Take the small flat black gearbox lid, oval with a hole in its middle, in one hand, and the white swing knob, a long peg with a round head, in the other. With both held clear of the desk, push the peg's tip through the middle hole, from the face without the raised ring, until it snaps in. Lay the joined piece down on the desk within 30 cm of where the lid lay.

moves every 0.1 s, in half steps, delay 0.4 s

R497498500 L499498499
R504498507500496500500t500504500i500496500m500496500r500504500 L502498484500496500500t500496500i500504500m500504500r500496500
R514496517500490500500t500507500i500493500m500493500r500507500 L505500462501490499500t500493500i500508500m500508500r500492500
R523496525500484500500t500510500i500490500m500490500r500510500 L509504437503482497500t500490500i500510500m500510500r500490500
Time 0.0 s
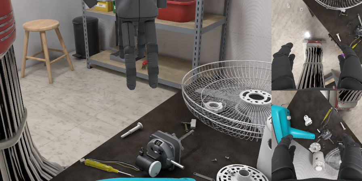C525 R500552395500600500487500599126t518426647i518574647m482574647r482426647e432505351 L492560497499600500513500401126t518574647i518426647m482426647r482574647e469513574

R523498525500480500500t500510500i500490500m500490500r500510500 L512508420502478496500t500489500i500510500m500510500r500490500
R522498526500478500500t500509500i500495500m500495500r500505500 L515514414502476496500t500491500i500510500m500510500r500490500
R522496526501476499500t500510502i500482502m500482502r500518502 L513520413503474494500t500493500i500511500m500511500r500489500
R522496526501478499500t500494500i500500499m500500499r500500499 L513528418503474494500t500495500i500511500m500511500r500489500
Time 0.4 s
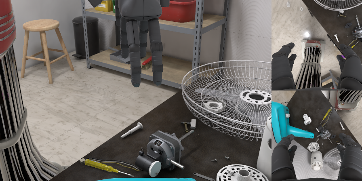C525 R503552398500600500480500598118t518433647i518567647m482567647r482433647e436504353 L494561489500600501520501402117t518567647i518434647m482434647r482566647e471513566

R521498525500478500500t500495499i500499499m500499499r500501499 L512536422500476494500t500495500i500511500m500511500r500489500
R523498527500476500500t500498498 L512548428500474494500t500494500i500511500m500511500r500489500
R522498526500476500500t500505500i500496500m500496500r500504500 L510558438500474494500t500493500i500511500m500511500r500489500
R522496526499476499500t500523501i500468499m500468499r500532499 L507560452500474494500t500492500i500512500m500512500r500488500
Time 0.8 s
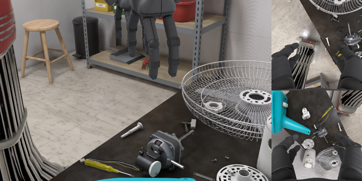C525 R508552403500600500466500594096t518443648i518555648m482555648r482445648e440503355 L497565473502600503536502407097t518557647i518444647m482444647r482556647e472513551

R522496526500478497500t500502500i500501500m500501500r500499500 L502556470500476494500t500491500i500512500m500512500r500488500
R522496526501478499500 L500544486500478494500t500491500i500512500m500512500r500488500
R522498526500476500500 L500528494500482494500t500491500i500512500m500512500r500488500
R519496523500480500500i500508499m500508499r500492499 L499514499500488497500t500491500i500512500m500512500r500488500
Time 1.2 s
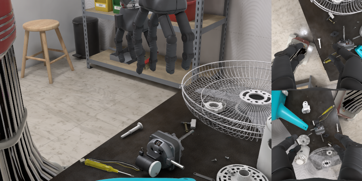C525 R513552409500600500448500585090t518445647i518551647m482551647r482449647e448501360 L500578457504600505556502417074t518549647i518459647m482459647r482541647e468518531

R514496517500486500500 L497506500t500491500i500512500m500512500r500488500
R507496510500490500500 Lt500490500i500506500m500506500r500494500
Lt500489500i500506500m500506500r500494500
Lt500489500
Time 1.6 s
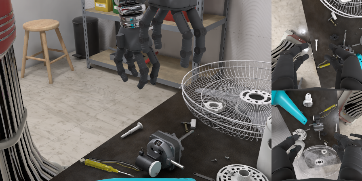C525 R518552415500600500434500576099t518442647i518557647m482557647r482443647e454501365 L500585455507600507566500425049t518538647i518473647m482473647r482527647e467522528

Lt500497499i500503499m500503499r500497499
Lt500488496i500519493m500519493r500481493
Lt500498500i500500499m500500499r500500499
Lt500497501i500497501m500497501r500503501
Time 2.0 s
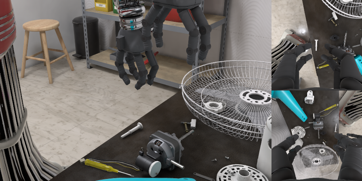C525 R520552416499600500431500573099t518442647i518558647m482558647r482442647e455500366 L500586455507600506567500425028t518525647i518481647m482481647r482519647e467522528

R497494500 L497494500t500501502
Re497494497
Lt500499500
hold
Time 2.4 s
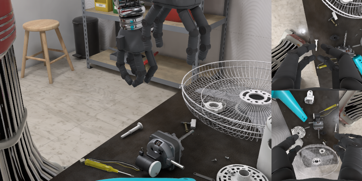C525 R520552416500600500431500573099t518442647i518558647m482558647r482442647e455500366 L500586455507600506567500425013t518519645i518489644m482489644r482511644e467522528

L500498500
R499500499 L500498500
R497508500e503526497 L499508499e503510500
R497524500e507556496 L497524500e508522503
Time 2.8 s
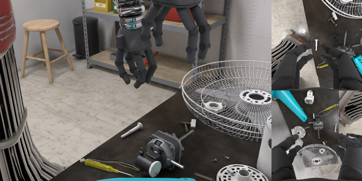C525 R519551416500600500431500573099t518442647i518558647m482558647r482442647e455500366 L500585455507600506567500425021t518519647i518482646m482482646r482518646e467522528

R500542500e510576496 L499540501e513536505
R501550499e510582496 L501550501500498500500e513542505
R499554499e510584496 L497554500e513548502
R499546499e509572497 L497544497e513544502
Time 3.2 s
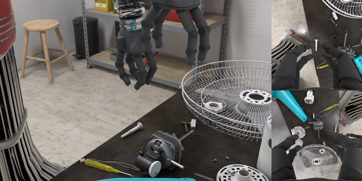C525 R519555416500600500431500573099t518442647i518558647m482558647r482442647e456506365 L499589455506600506567500425021t518519647i518482646m482482646r482518647e468525528

R499540501e510564499 L499540499e514542503
R499536501500500500500e510564499 L499538501e514540503
R497538500e510566499 L499538501e513540505
R497534500e508564500 L500532500e514536503
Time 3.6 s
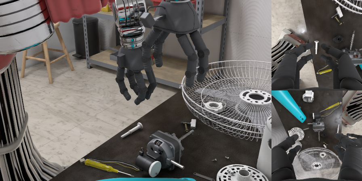C525 R520566416499600500431500573099t518442647i518558647m482558647r482442647e458523365 L500600455506600506567501426021t518519647i518482647m482482646r482518647e471534529

R497524500e510560499 L499524499e515532505
R497510500e510550502 L499510499e513520505
Re506528503 Le506504503
R497494500 L497494500500500497500
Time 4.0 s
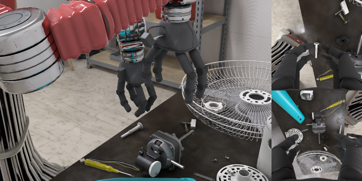C525 R520574416499600500431500573099t518442647i518558647m482558647r482442647e459533364 L500608455506600506567500426021t518519647i518482646m482482646r482518647e473541530

hold
R500500500500500500500
hold
L499510501
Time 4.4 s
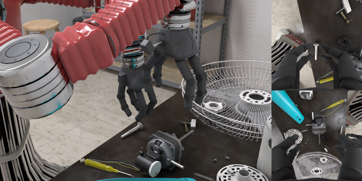C525 R519576416500600500431500573099t518442647i518558647m482558647r482442647e461543365 L500610455507600506567500426021t518519647i518482647m482482647r482518647e476544531

L499530501501502501500
L499542501
L499542501
L499534501
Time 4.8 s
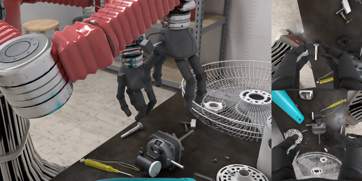C525 R519576416500600500431500573099t518442647i518558647m482558647r482442647e461543365 L500611455508599506567500426021t518519647i518482647m482482647r482518647e475545531

L499526501499500501500
L499514501
hold
hold
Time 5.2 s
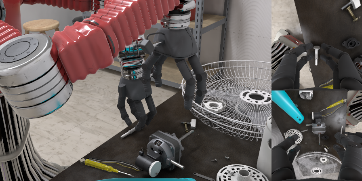C525 R519576416500600500431500573099t518442647i518558647m482558647r482442647e461543365 L500619456507600507567501425021t518519647i518482647m482482647r482518647e475549530

hold
Lt500489500i500510500m500519494r500481494
Lm500522491r500478491
L499500499m500519492r500481492
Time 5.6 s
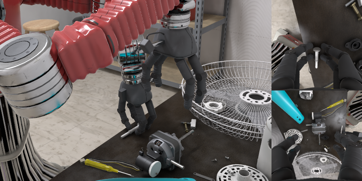C525 R519576416500600500431500573099t518442647i518558647m482558647r482442647e461543365 L500622456506600506567501425021t518519647i518482647m482482646r482518646e475551530

hold
hold
hold
hold
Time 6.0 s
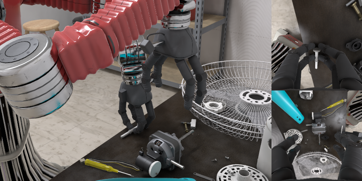C525 R519576416500600500431500573099t518442647i518558647m482558647r482442647e461543365 L500622456506600506567501425004t518510647i518489647m482490644r482510644e475551530

hold
hold
L500472503
R498498504 L503448506
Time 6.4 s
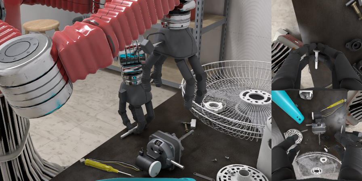C525 R519576416500600500431500573099t518442647i518558647m482558647r482442647e461543365 L500622456506600506567501425000t518508647i518492646m482490644r482510644e475551530

R495502524e508492506 L508436512493496501500
R492510546e515494513 L512440519483490505500
R490520562e521502519 L519444526476484509500
R491532566 L522446529471482511500
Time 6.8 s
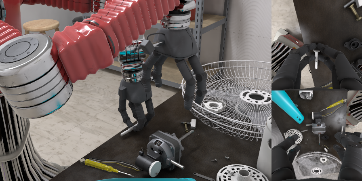C525 R519576416500600500431500573099t518442647i518558647m482558647r482442647e461543365 L500617456506600506567501425000t518508647i518492646m482490644r482510644e475548531

R493540562 L523456533470482515500
R491546561 L530458540468482516500
R492552555 L533464543468482516500
R492556546500500497500 L533470543471482516500
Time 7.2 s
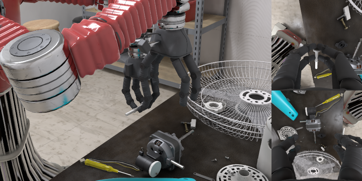C525 R518581428500600500431500573099t518442647i518558647m482558647r482442647e466543369 L504605460501600490574493433000t518508647i518492646m482490644r482510644e478545544

R493560539 L534474545473482518500
R495564532 L536474546471482519500
R497562523 L537476545471484522500
R497554514 L536480540473486521500
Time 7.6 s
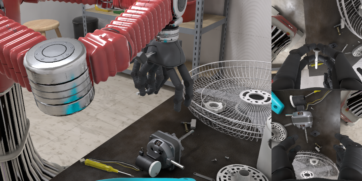C525 R517593440500600500431500573099t518442647i518558647m482558647r482442647e470549374 L511598469492594467584488447000t518508647i518492646m482490644r482510644e478549561

R497538506 L525482526478488518500
R497522503 L512486513486490514500
R499510499
R499504499 L499496499
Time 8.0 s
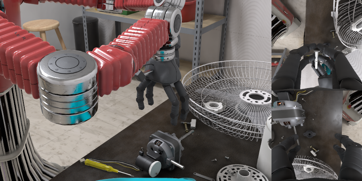C525 R516607445500600500431501573099t518442647i518558647m482558647r482442647e471555377 L519593478484583447591492460000t518508647i518492646m482490644r482510644e475555571

L499496499499500499500
hold
hold
hold
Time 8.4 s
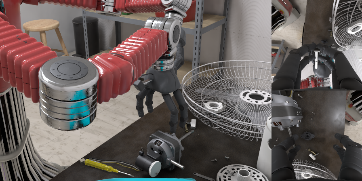C525 R516610446501600500431501573099t518442647i518558647m482558647r482442647e471557377 L520591479481578441593495464000t518508647i518492646m482490644r482510644e475556572

R500516500
R501534501
R501540501
R501534501
